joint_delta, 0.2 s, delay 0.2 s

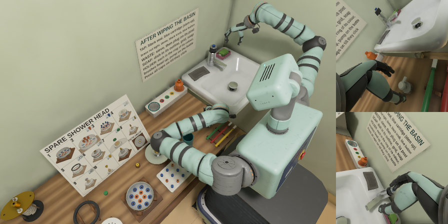R joints 78 100 -38 99 130 -87 31, 521 -382 312, 0 0 -100, 94 34 0, 52, tips 12 7 105, 17 71 106, 3 71 105. L joints 81 29 -70 130 78 -119 122, 372 -48 74, 0 0 -100, -88 47 0, 57, tips 13 -5 105, 20 -74 106, 5 -74 105. Torso joints 166. Base. Camera 50 517 968, 46 -39 -80, -69 -73 -4

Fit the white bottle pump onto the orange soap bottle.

R501500500500500499501501t501500500i500500500m500500500 L464494488489451513476492t500496500i500504500m500505500 B500500500
